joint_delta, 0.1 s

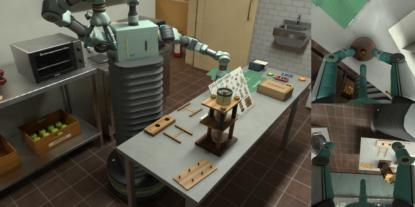R joints -30 134 68 100 -97 136 91, 364 -267 607, 0 0 -100, 0 100 0, 142, tips 0 -82 147, 71 41 147, -71 41 147. L joints 127 131 -132 88 -141 93 -45, 90 673 56, 0 0 -100, 97 25 0, 47, tips 0 31 147, 27 -16 147, -27 -16 146. Torso joints 487. Base. Camera 1613 -507 1001, -80 33 -51, 38 92 -1

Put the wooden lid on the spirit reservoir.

L517501480485498486501490t500495500i495503499m503502500 B500500500
